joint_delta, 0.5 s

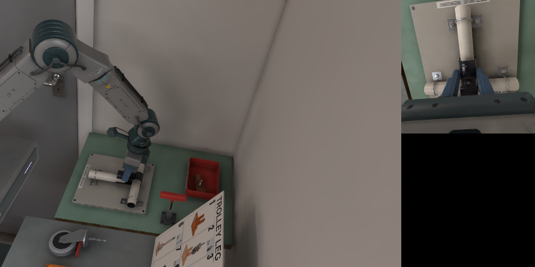R joints -21 36 2 107 0 48 21, 477 179 57, -18 -5 -98, -4 100 -4, 32. Torso joints 499. Base. Camera 622 -705 1041, 5 76 -65, 98 10 19

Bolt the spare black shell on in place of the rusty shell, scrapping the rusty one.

R500516500506500478500470
